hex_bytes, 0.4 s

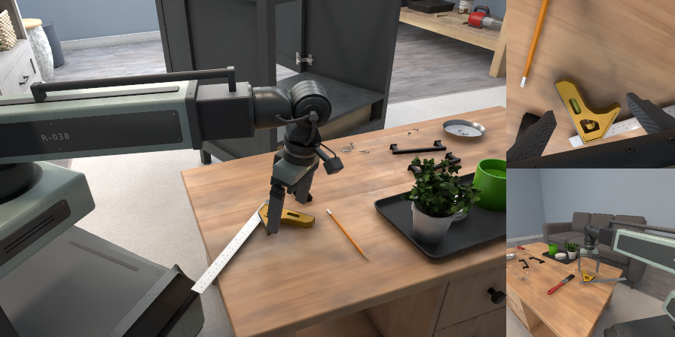R 49 526 676, -14 99 10, -57 0 -82, 106. Camera 994, -2 52 85, 100 5 0

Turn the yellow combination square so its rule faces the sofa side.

6D882E7E87B96AE6CD09D
